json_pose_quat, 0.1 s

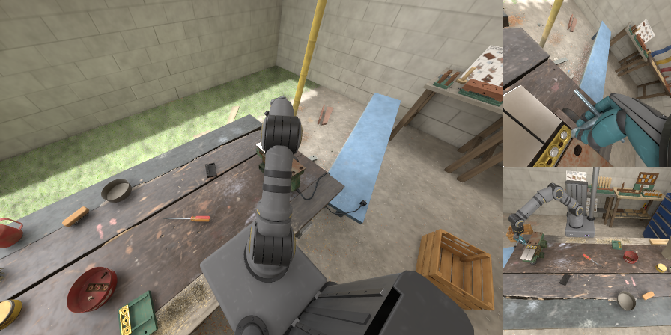R 375 -391 986, -8 30 -95, -19 -94 -28, 3, tips 13 30 104, 20 45 106, 5 46 105. Base. Head -38 52. Camera -1 111 1559, 49 -39 -78, -62 -78 0
{"arm": {"position": [0.375, -0.391, 0.986], "rotation": [0.147, -0.983, 0.091, 0.055], "gripper": 0.003, "thumb": [0.013, 0.030, 0.104], "index": [0.020, 0.045, 0.106], "middle": [0.005, 0.046, 0.105]}, "base": [0.000, 0.000, 0.000], "head": [-0.669, 0.899]}

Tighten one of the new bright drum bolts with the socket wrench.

{"arm": {"position": [0.377, -0.389, 0.984], "rotation": [0.132, -0.971, 0.186, 0.074], "gripper": 0.000, "thumb": [0.014, 0.040, 0.101], "index": [0.018, 0.039, 0.103], "middle": [0.005, 0.042, 0.103]}, "head": [-0.667, 0.899]}
